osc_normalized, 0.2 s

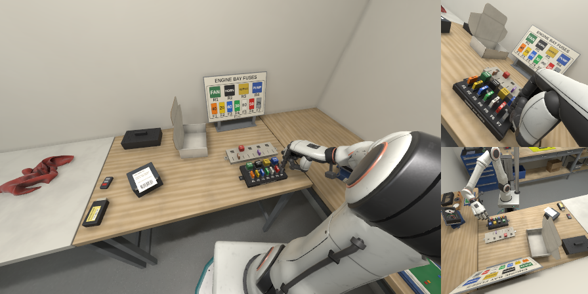R 483 -136 86, 15 24 -96, 79 56 26, 0, tips 30 63 114, 24 68 177, 9 62 106, -15 57 94, -31 55 85. Base. Camera 22 158 641, 72 2 -69, 3 -100 0

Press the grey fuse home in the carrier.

[-0.006, -0.001, -0.052, 0.000, 0.000, 0.000, 1.00, 0.000, 0.000, 0.000, 0.000, -0.012, -0.004, 0.000, 0.000, 0.000, 0.000, 0.000, 0.000, 0.000, 0.000, 0.000, 0.000, 0.000, 0.000]
